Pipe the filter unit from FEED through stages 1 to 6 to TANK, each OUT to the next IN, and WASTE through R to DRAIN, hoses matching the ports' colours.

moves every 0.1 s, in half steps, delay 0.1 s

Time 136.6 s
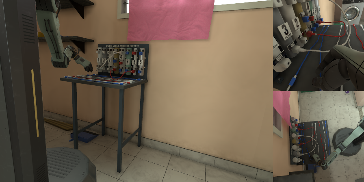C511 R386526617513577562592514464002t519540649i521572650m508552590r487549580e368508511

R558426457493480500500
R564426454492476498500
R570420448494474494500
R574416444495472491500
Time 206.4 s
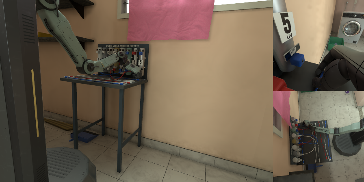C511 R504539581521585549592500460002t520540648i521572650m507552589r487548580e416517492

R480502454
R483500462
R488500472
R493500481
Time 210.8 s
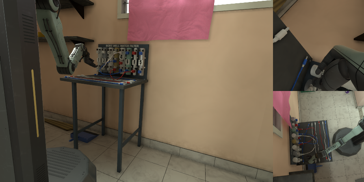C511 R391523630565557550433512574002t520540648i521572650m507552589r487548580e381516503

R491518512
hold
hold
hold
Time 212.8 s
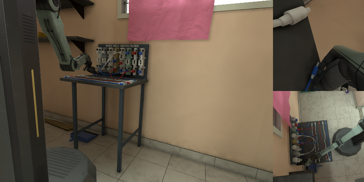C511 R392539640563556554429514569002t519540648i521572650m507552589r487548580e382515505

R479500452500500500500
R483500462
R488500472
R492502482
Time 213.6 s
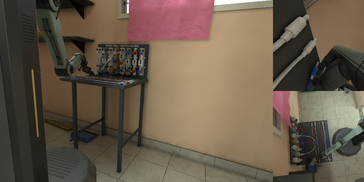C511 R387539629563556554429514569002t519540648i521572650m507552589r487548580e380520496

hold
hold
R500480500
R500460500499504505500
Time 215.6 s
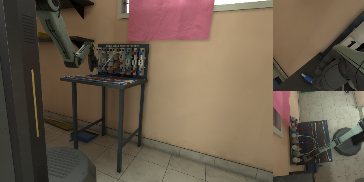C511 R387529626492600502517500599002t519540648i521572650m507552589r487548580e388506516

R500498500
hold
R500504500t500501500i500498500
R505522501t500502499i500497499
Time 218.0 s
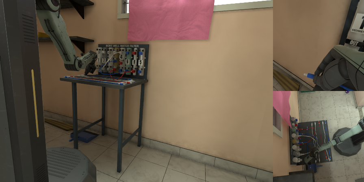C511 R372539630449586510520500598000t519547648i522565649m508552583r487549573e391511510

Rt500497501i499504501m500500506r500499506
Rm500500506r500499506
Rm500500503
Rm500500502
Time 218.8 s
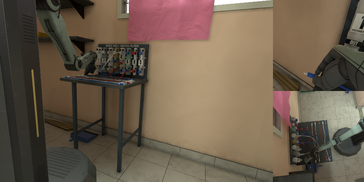C511 R372539630449586510520500598000t520544649i521570650m508552590r487548580e391511510

Rt500492500i499507500
R497498499
R491500501499504494500
R485504502496508486500
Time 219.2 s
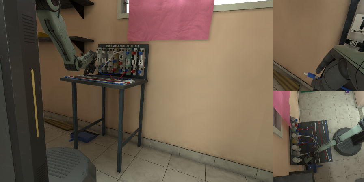C511 R371539630451587511522500598009t520536649i521576650m508552590r487548580e390511510

R480504505495508484500
R481502504495508484500
R488510503496508486500
R494516501497508488500
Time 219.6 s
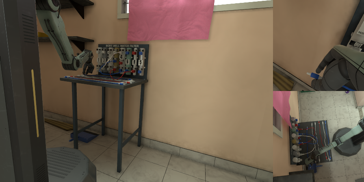C511 R368541630462592510528501596009t520536649i521576650m508552590r487548580e385510511

R498512501499504491500
R500504500500502496500
hold
hold
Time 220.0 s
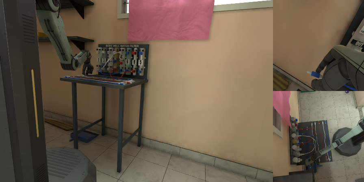C511 R368542630466593511530500595009t520536649i521576650m508552590r487548580e384510511

R501498502503500510500t500502500i500498500
R503496501505500516500t500506500i501494500
R504498500
R503498501502500503500t500505500i501494500
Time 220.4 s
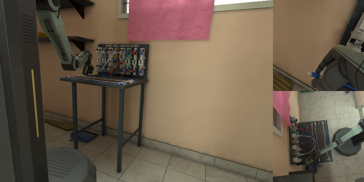C511 R368542631460591513530500595003t520540649i521572650m508552590r487548580e385511510

R500500500t500502500
Rt500506498i501493498m500500498r500500499
Rt501514496i502486495m500499496r500500496
Rt502519493i503482492
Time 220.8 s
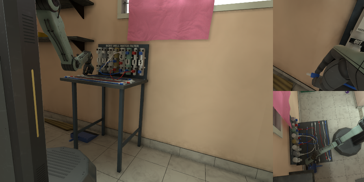C511 R368542631459590513530500595000t519541649i522569650m508552588r487549578e385511509

Ri503483493m500500496r500500496
Rt502520493i503482493m500500496r500500497
Rm500500496r500500497
Rm500500496r500500497
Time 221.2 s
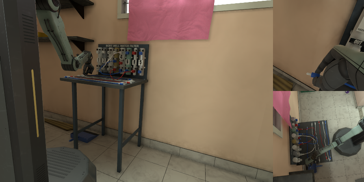C511 R368542631459590513530500595000t519543648i522569650m508552583r487549574e385511509

R500496500t503518494m500500496r500501497
R500484500
R500470496m500500496r500501497
R501454474498502497500
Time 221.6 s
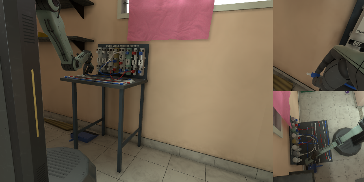C511 R368538630459590513530500595000t519542648i522569650m508552579r487550570e385511510

R501448449496506493500
R500460424495512491500m500502499r500501498
R502480404494516490500
R503490392494520490500
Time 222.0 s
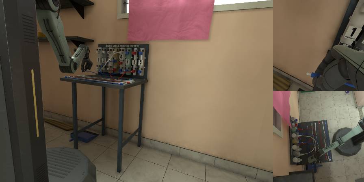C511 R369530615466593514538500592000t519542648i522569650m508554576r487551568e383518501

R502492383496524489500
R504492378497528490500
R509492375499532491500
R520492375500534493500
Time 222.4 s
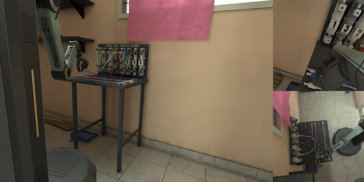C511 R370528589476595520557497582000t519542648i522569650m508554576r487551567e379527482

R533494377501536495500
R551494385502538496500
R569496396503538498500
R584496410503536498500
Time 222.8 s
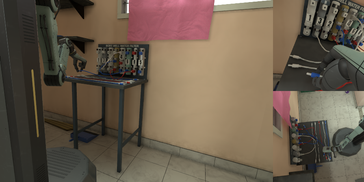C511 R381526565485594530577492563000t519542648i522569650m508554576r487551567e381533462

R596496422502534496500
R604492436503534494500
R610486450504538495500
R611474476506540494500
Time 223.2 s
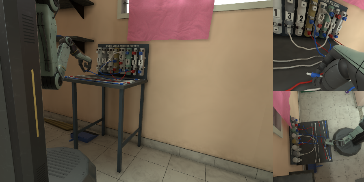C511 R404524551496593536591488540000t519542648i522569650m508554576r487551567e384534452

R609462504508542493500
R602448529509540495500
R592436544507536496500
R585426551507532496500
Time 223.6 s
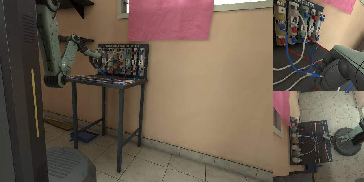C511 R426513555509591541598485512000t519542648i522569650m508554576r487551567e386532468

R580422551510530497500
R578422552510530497500
R579424554510532497500
R580426558510532497500
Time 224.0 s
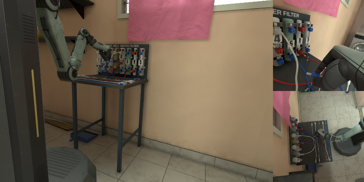C511 R444496567520588544598483488000t519542648i522569650m508554576r487551567e393523492

R576428560511530496500t504519494m500500499r500501500
R575434563511528496500
R570444566509526495500
R563462570507522496500
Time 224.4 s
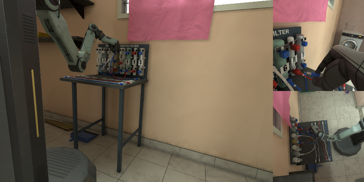C511 R461482580531584544593483467000t520543648i522569650m508554575r487552567e401509510

R551488572505514497500
R537506569
R526508557
R515504538
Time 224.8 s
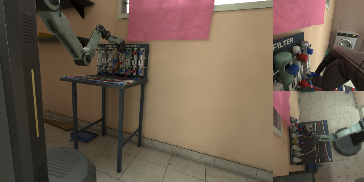C511 R470481594535583543590482460000t520543648i522569650m508554575r487552567e405500518

R506502518
hold
hold
R501502506495506503500
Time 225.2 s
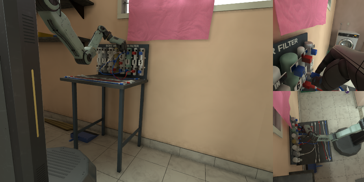C511 R471481596535583544590482461000t520543648i522569650m508554575r487552567e405499519

R503500512490512506500
R502498515490508503500
R502500511
R504500507
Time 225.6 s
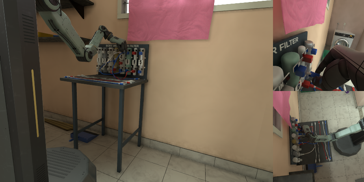C511 R472481599535586537588482457000t520543648i522569650m508554575r487552567e405494523

R504498507
R505500509
R505500509
hold
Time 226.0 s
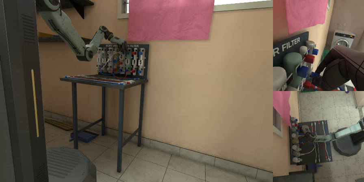C511 R473481601535586537588482457000t520543648i522569650m508554575r487552567e406493524

hold
hold
R500500504
R501500509
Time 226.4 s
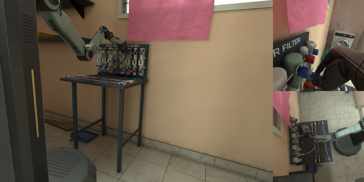C511 R473481601535586537588482457000t520543648i521569650m508554575r487552567e406493524

R502500511
R503502512
R504502514
R504502514
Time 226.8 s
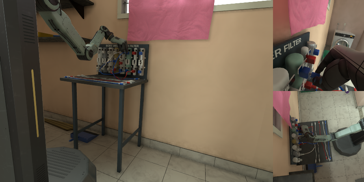C511 R473481602535586537588482456000t519543648i521570650m508554575r487552567e406492525

hold
hold
hold
Rt503513496i502485495
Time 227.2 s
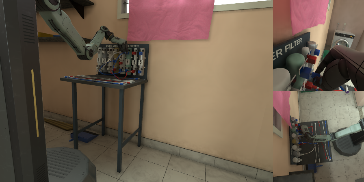C511 R473481602536586537588482456000t519543648i521570650m508554575r487552567e406491525

R501502506t501505499i501495499
R500502504t500499500i500501500
R499502503
Rt501499500
R499498498t501499500i500500499
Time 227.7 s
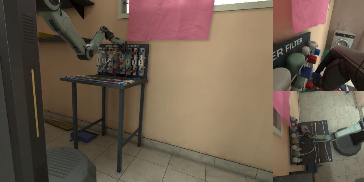C511 R473481603535586537588482457002t518542648i521572651m508554575r487552567e406491525

R496498489504498500500t501497500i500502500
R493500481508494498500t500496500i499503500
R493500476507492496500t500498500
R494498478507494496500t500499500m500500502r500498505
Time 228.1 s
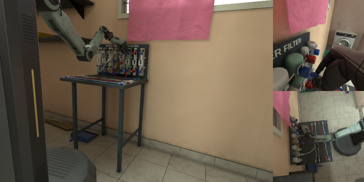C511 R472481600535584541589483459007t519538648i521574650m508554575r487552567e406496521

R496500486m500498509r500497508
R499502494502498499500m500499506r500497508
R500500500t500499500m500499509r500499506
Rr500500504
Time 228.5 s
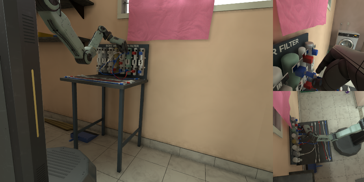C511 R472481598535582544590482461007t519538648i521575650m508552582r487548576e405499519

Rt500501501i500497500m500500506r500500503
Rt501504500i501494500r500500502
R497502499t501505500i501494500
Rt501506500i501494500
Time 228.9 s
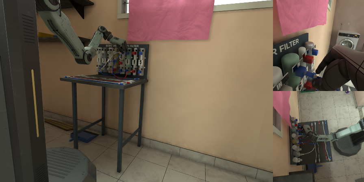C511 R472481598535582544590482461003t519540649i521571651m508552589r487548579e405499519

R501502502t500504500i501494500
Rt500504500i501494500
R502500503t500506498i501492497
R500500504t502520493i503480492m500500497r500500497
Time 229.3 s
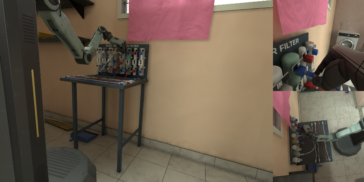C511 R472481598536582544590482461000t519543649i522567651m508552589r487548580e405499519

R500500507t504532487i506469485m500500496r500500496
R500498512t505534485i507465483
R500496516m500500496r500500497
R500496521m500500496r500500497
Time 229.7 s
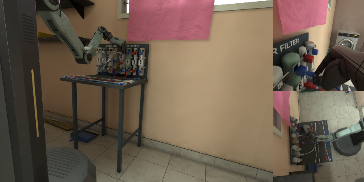C511 R472481598536582544590482460000t518546648i522567651m508552585r487548576e405498520

R501500525m500500496r500500497
R501502530t506531486m500500496r500501497
R500502532m500500496r500501497
hold
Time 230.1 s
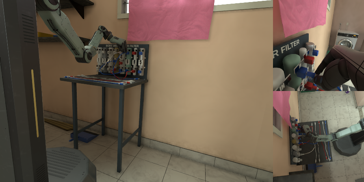C511 R472480600536583543590482459000t517547648i521568651m508552580r487549572e405496522

Rm500501497r500501497
hold
hold
R501502513m500501499r500502499
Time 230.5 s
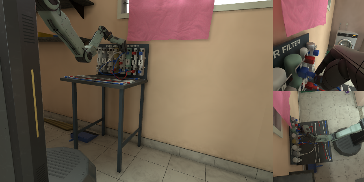C511 R472480600536583543589482459000t517547648i521568651m508553576r487550568e405496522

R500502504
R501502497
R501500495
R500500496
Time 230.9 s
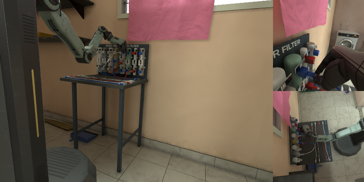C511 R472481600536582544590482460000t518547648i522567651m508554576r487552568e405498521

hold
R500500496
hold
Ri507465483
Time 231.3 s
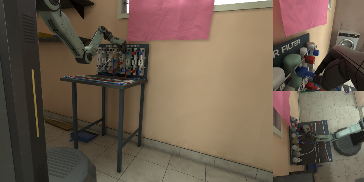C511 R472481599536582544590482460000t518546648i522567651m508554576r487552568e406498520

R498498497t504523491i505474488m500500502r500499502
R497498495t502507498i501491496m500498508r500497508
Rt501496500i500503499m500497510r500498508
R496498493t501494500i500505499m499499509r500499507
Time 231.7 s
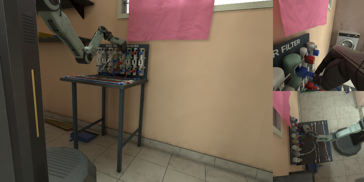C511 R472481599536582544590482461000t519545648i522568650m508552583r487549574e405498520

R494490490t500495500i499505499m499500506r500499505
R490480487m500500503r500499504
R484462479t500499500i500501500m500500502
R484446468499500503500i500500501
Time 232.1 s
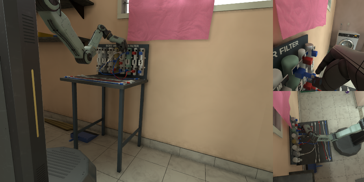C511 R470476596536582544590482461003t519540648i521572649m508552589r487549580e405498520

R510448450502494511500
R545464435506488518500
R577496430508482521500
R591528434509480523500
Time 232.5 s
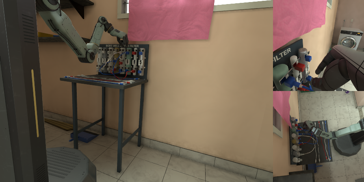C511 R477469583523584550594494468003t519540648i521572650m508552589r487549580e415497517

R588558440509480523500
R579578445506484522500
R572594452509488523500
R564602459510490525500
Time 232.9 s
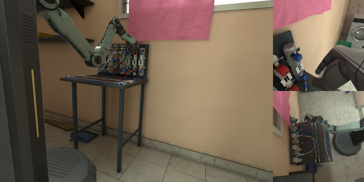C511 R494485572501583556597512480003t519540648i521572650m508552589r487549580e430505501

R555610468512494525500
R547614482514498524500
R530616508512500521500
R513614534508502514500
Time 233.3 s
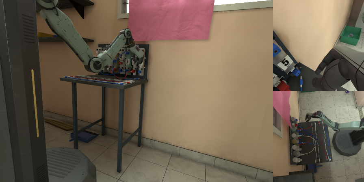C511 R503509568484576564594531486003t519540648i521572650m508552589r487549580e432512488

R494608559504502507500
R482594573
R483558551
R491522521
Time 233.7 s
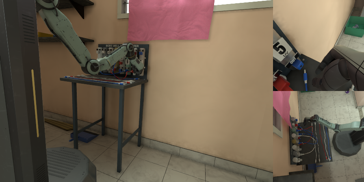C511 R501528580482574565593535486003t519540648i521572650m508552589r487549580e427514489

hold
hold
hold
hold
